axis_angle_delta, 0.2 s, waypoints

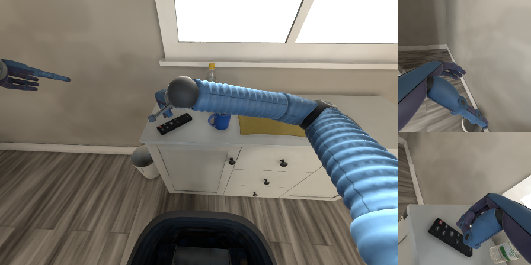R 579 176 897, 23 18 -96, 75 59 29, 0, tips 22 47 90, 15 42 143, 6 34 81, -8 32 71. L 558 535 1055, 75 -12 -65, -7 -99 10, 116, tips 15 27 139, 23 -111 142, 6 -111 142, -11 -111 137. Camera 148 8 1264, 68 4 -74, 5 -100 0

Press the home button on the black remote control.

right position: 0.0 0.1 -0.9; thumb: 0.0 0.0 0.0; index: 0.0 0.1 0.0; middle: 0.0 0.0 0.0; ring: 0.0 0.0 0.0
left position: 0.0 0.0 0.0; rotation: 0.56 -0.83 0.08 0.1
